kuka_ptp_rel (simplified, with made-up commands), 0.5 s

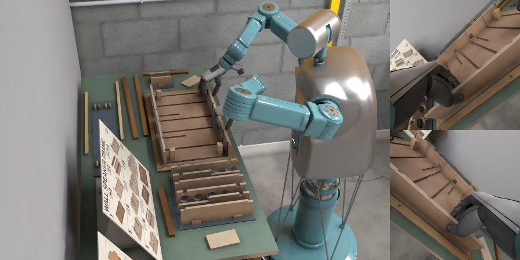R joints 120 55 -112 127 57 -57 67, 509 -177 66, 5 2 -100, 95 30 5, 19, tips 15 30 124, 21 64 125, 4 64 125. L joints 120 16 -107 128 65 -95 131, 437 54 65, 5 0 -100, -95 -30 -5, 19, tips 15 -30 125, 22 -63 125, 3 -64 126. Torso joints 218. Base. Camera 379 1551 1197, 9 -79 -61, -99 -12 1

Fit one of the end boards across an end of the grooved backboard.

R: PTP_REL {A1 2.43, A2 1.01, A3 1.36, A4 0.38, A5 4.15, A6 -0.96, A7 -2.82}
R: GRIP(19.7)
R: SET_index({index_x 0.0, index_y 1.1, index_z 0.0})
L: PTP_REL {A1 1.99, A2 1.57, A3 2.33, A4 0.73, A5 2.52, A6 -0.51, A7 -2.15}
L: GRIP(18.5)
L: SET_index({index_x -1.0, index_y -1.1, index_z 0.0})
